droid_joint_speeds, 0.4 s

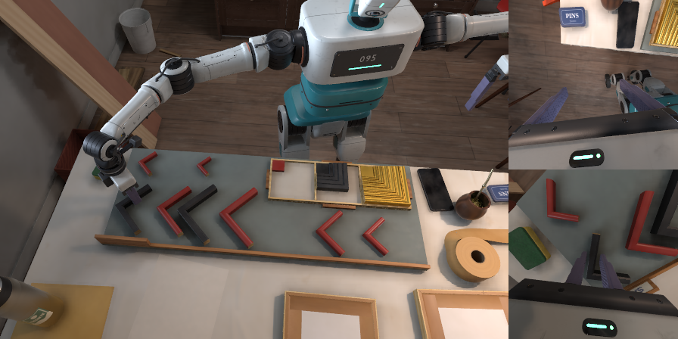R joints 75 84 -68 48 -95 93 23, 332 -741 45, 0 0 -100, 86 51 0, 32. L joints 139 83 -104 124 116 -115 46, 291 365 212, 0 0 -100, 0 -100 0, 128. Torso joints 370. Base. Camera 871 -448 975, -52 8 -85, 16 99 -1

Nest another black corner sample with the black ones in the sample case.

[0.00, 0.00, 0.00, 0.00, 0.00, 0.01, 0.00, 0.90, 0.00, 0.00, 0.00, 0.00, 0.00, 0.00, 0.00, 0.00, 0.000, 0.000, 0.000, 0.000]
